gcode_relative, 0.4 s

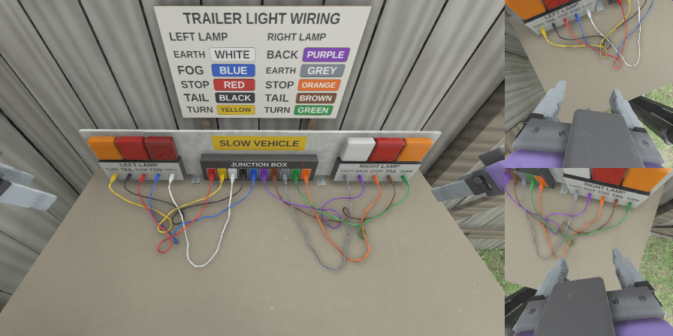R 431 -432 253, 38 17 -91, 41 -91 0, 80. L 377 405 305, 31 -20 -93, -54 -84 0, 80. Base. Head 0 46. Camera 130 1 625, 69 1 -72, 1 -100 0

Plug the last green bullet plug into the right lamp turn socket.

T1 G91 G1 X-34.8 Y16.8 Z31.6 A-0.7 B1.4 C5.2 S79.9
